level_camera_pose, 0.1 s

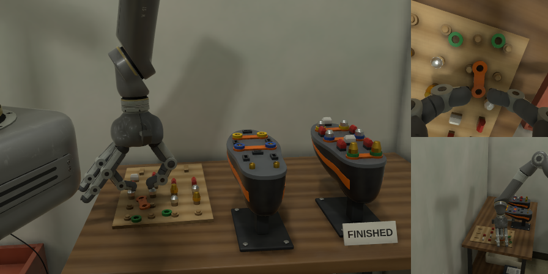R -157 380 845, 0 100 -7, -95 -2 -32, 20, tips 0 -23 158, 30 120 161, 0 20 160, -30 124 157. Base. Camera 427, -1 30 95, 100 3 0
R461595461500600493405498468020t500500500i500500500m500500500r500500500 B500500500

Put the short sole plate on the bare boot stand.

R461600462503600498405502468020t500500499i500505496m500501500r500500499
